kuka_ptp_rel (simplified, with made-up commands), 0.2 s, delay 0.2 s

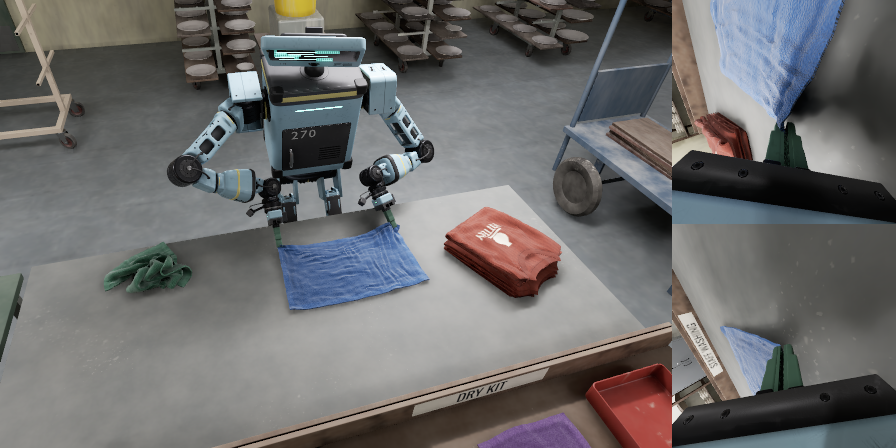R joints 86 49 -124 134 -2 -79 22, 371 -207 830, 69 2 -72, -72 0 -69, 2. L joints 23 41 -53 131 -17 -93 155, 373 238 833, 67 26 -69, -72 0 -69, 3. Torso joints 477. Base. Camera 1593 -355 2004, -72 21 -66, 26 96 3

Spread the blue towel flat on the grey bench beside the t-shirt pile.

R: PTP_REL {A1 0.14, A2 0.07, A3 0.05, A4 0.14, A5 0.09, A6 -0.05, A7 -0.08}
R: GRIP(17.4)
L: PTP_REL {A1 -1.11, A2 -0.69, A3 1.39, A4 0.14, A5 -0.55, A6 0.26, A7 -1.27}
L: GRIP(17.7)
